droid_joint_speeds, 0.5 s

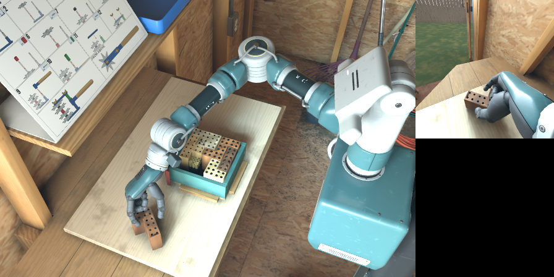R joints 91 29 -102 98 -80 34 -152, 498 121 100, -35 34 -87, 71 70 0, 29, tips 15 17 124, 15 78 125, 7 44 74, -10 40 66, -22 39 60. Torso joints 670. Base. Camera 129 596 1077, 26 -60 -75, -92 -39 -1

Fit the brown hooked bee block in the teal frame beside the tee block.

[-0.03, -0.01, -0.03, -0.01, 0.00, -0.04, -0.02, 0.70, 0.000, 0.000, 0.000, 0.000, 0.000, 0.000, 0.000, 0.000, 0.000, 0.000, 0.000, 0.000, 0.000, 0.000, 0.000, -0.002, 0.000, 0.000, 0.000]
